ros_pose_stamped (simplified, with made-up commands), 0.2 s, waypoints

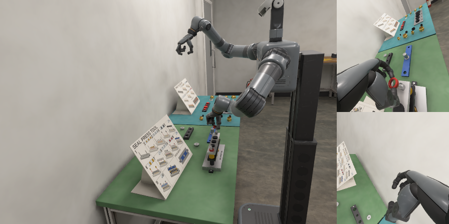R 574 -160 587, 0 0 -100, 93 37 0, 20, tips 17 21 108, 26 72 109, 6 44 74, -13 40 66. L 374 54 152, 0 1 -100, -60 80 0, 13, tips 17 -25 108, 26 -66 109, 6 -45 65, -13 -42 58. Base. Camera 262 1330 721, 28 -90 -33, -96 -27 -10
right_pose: {position: {x: 0.5742, y: -0.1598, z: 0.5866}, orientation: {x: 0.561, y: 0.828, z: -0.001, w: 0.002}}
right_gripper: {position: 0.0202}
right_thumb: {thumb_x: 0.0167, thumb_y: 0.0212, thumb_z: 0.1076}
right_index: {index_x: 0.0263, index_y: 0.0718, index_z: 0.1087}
right_middle: {middle_x: 0.0056, middle_y: 0.0438, middle_z: 0.0744}
right_ring: {ring_x: -0.0131, ring_y: 0.0403, ring_z: 0.0664}
left_pose: {position: {x: 0.3743, y: 0.0540, z: 0.1522}, orientation: {x: -0.314, y: 0.949, z: 0.002, w: 0.003}}
left_gripper: {position: 0.0134}
left_thumb: {thumb_x: 0.0169, thumb_y: -0.0252, thumb_z: 0.1079}
left_index: {index_x: 0.0257, index_y: -0.0658, index_z: 0.1090}
left_middle: {middle_x: 0.0056, middle_y: -0.0446, middle_z: 0.0648}
left_ring: {ring_x: -0.0134, ring_y: -0.0420, ring_z: 0.0583}
base: {forward: 0.0000, left: 0.0000, turn_left: 0.000}

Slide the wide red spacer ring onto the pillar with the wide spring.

right_pose: {position: {x: 0.5742, y: -0.1600, z: 0.5866}, orientation: {x: 0.561, y: 0.828, z: -0.001, w: 0.002}}
right_gripper: {position: 0.0205}
right_thumb: {thumb_x: 0.0168, thumb_y: 0.0212, thumb_z: 0.1076}
right_index: {index_x: 0.0267, index_y: 0.0718, index_z: 0.1087}
right_middle: {middle_x: 0.0056, middle_y: 0.0438, middle_z: 0.0745}
right_ring: {ring_x: -0.0133, ring_y: 0.0401, ring_z: 0.0657}
left_pose: {position: {x: 0.3719, y: 0.0527, z: 0.1430}, orientation: {x: -0.314, y: 0.949, z: 0.014, w: 0.004}}
left_gripper: {position: 0.0093}
left_thumb: {thumb_x: 0.0171, thumb_y: -0.0269, thumb_z: 0.1072}
left_index: {index_x: 0.0257, index_y: -0.0618, index_z: 0.1077}
left_middle: {middle_x: 0.0056, middle_y: -0.0441, middle_z: 0.0655}
left_ring: {ring_x: -0.0133, ring_y: -0.0417, ring_z: 0.0586}
